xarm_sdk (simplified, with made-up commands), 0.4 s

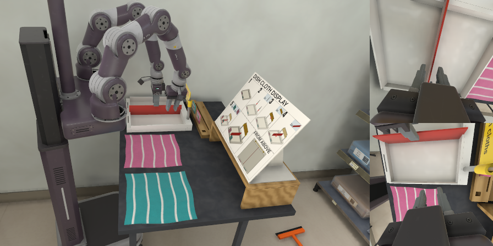R 399 -28 144, -7 23 -97, 99 -9 -9, 30. L 389 153 85, 1 0 -100, -25 -97 0, 30. Base. Camera -116 -1070 767, 43 74 -52, 89 -45 9
right.set_servo_cartesian([398.9, -27.6, 143.6, -174.4, -12.7, 83.3])
right.set_gripper_position(269)
left.set_servo_cartesian([388.5, 153.3, 84.8, -180.0, -0.3, -14.6])
left.set_gripper_position(273)
base.move(0.0, 0.0, 0.0)

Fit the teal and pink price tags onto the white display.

right.set_servo_cartesian([399.4, -20.3, 142.7, -174.5, -12.7, 83.4])
left.set_servo_cartesian([366.1, 172.5, 107.1, -180.6, 2.2, 9.1])
base.move(-0.1, 0.0, 0.0)
